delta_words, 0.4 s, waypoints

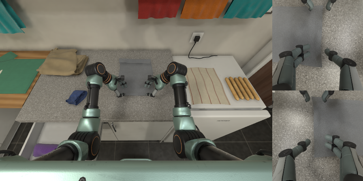R 71 623 419, -51 85 10, -2 -12 99, 38, tips 0 -28 145, 12 27 146, -12 27 146. L -75 623 417, 48 87 11, 2 12 -99, 37, tips 0 28 145, 12 -27 146, -12 -27 147. Base. Head 0 56. Camera 829, 0 83 55, 100 0 0

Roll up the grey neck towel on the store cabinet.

R down 14 near 4 open 1t500500500i500500500m500500500 L down 14 near 4 tipaway 0 close 1t500500500i500500500m500500500 B500500500
